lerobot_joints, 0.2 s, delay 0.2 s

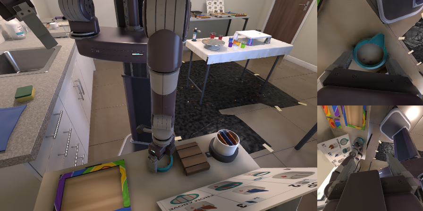R joints 4 9 -5 130 31 53 19, 347 -117 430, -2 41 -91, -69 -66 -29, 94. L joints 3 82 -5 110 0 -6 58, 387 207 15, 0 0 -100, -88 48 0, 91. Torso joints 861. Base. Camera 733 248 567, -77 -12 -63, -16 99 1
{"right_j1.pos": 3.8, "right_j2.pos": 9.0, "right_j3.pos": -5.1, "right_j4.pos": 130.1, "right_j5.pos": 30.7, "right_j6.pos": 52.9, "right_j7.pos": 19.4, "right_grip.pos": 100, "left_j1.pos": 3.2, "left_j2.pos": 81.7, "left_j3.pos": -5.4, "left_j4.pos": 109.7, "left_j5.pos": 0.2, "left_j6.pos": -6.3, "left_j7.pos": 58.0, "left_grip.pos": 97, "t1.pos": 861.5, "forward.pos": 0.0, "left.pos": 0.0, "turn_left.pos": 0.0}

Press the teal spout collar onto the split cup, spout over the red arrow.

{"right_j1.pos": 3.9, "right_j2.pos": 8.9, "right_j3.pos": -5.1, "right_j4.pos": 130.2, "right_j5.pos": 30.7, "right_j6.pos": 52.9, "right_j7.pos": 19.3, "right_grip.pos": 100, "left_j1.pos": 3.3, "left_j2.pos": 78.9, "left_j3.pos": -5.2, "left_j4.pos": 112.0, "left_j5.pos": 0.1, "left_j6.pos": -5.9, "left_j7.pos": 58.1, "left_grip.pos": 86, "t1.pos": 861.4, "forward.pos": -0.1, "left.pos": -0.1, "turn_left.pos": 0.0}
